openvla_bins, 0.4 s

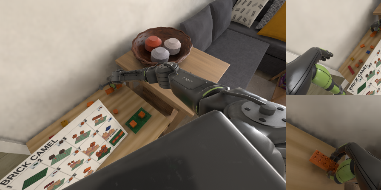R -215 -55 830, 0 53 85, -61 -67 42, 26, tips 15 25 124, 23 66 126, 6 66 126, -10 40 59, -21 40 54. L -405 105 180, 0 53 85, 44 76 -48, 96, tips 15 12 123, 21 -106 124, 4 -106 125, -13 -107 122, -28 -104 102. Base. Head -26 58. Camera 1424, 0 -53 -85

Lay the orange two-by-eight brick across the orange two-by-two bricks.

136 134 121 128 127 126 29 128 128 128 128 128 128 128 128 128 127 129 126 127 129 126 128 128 128 128 128 128 255 128 128 128 128 128 128 128 128 128 128 128 128 128 128 128 128 128 128 128 128
